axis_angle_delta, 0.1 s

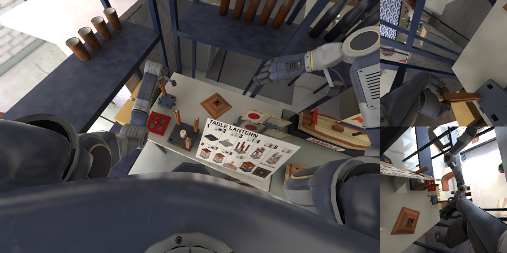R 502 -239 403, 47 17 -86, -35 94 0, 35, tips 15 22 124, 24 72 125, 6 72 126, -10 40 66, -21 39 59. L 642 269 190, 11 41 -90, -96 27 0, 17, tips 15 -30 124, 23 -62 125, 6 -61 126, -10 -40 66, -21 -39 59. Base. Head 8 67. Camera 92 7 805, 38 5 -92, 14 -99 0

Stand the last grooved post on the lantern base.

right position: 0.0 0.0 0.0; gripper: 3.5; thumb: 0.0 0.0 0.0; index: 0.0 0.0 0.0; middle: 0.0 0.0 0.0; ring: 0.0 0.0 0.0; little: 0.0 0.0 0.0
left position: 0.0 0.0 0.3; gripper: 0.1; thumb: 0.1 -0.9 -0.3; index: 0.0 0.3 -0.1; middle: 0.0 0.5 -0.2; ring: 0.0 0.0 -0.3; little: 0.0 0.0 -0.3
base: 0.0 0.0 0.0
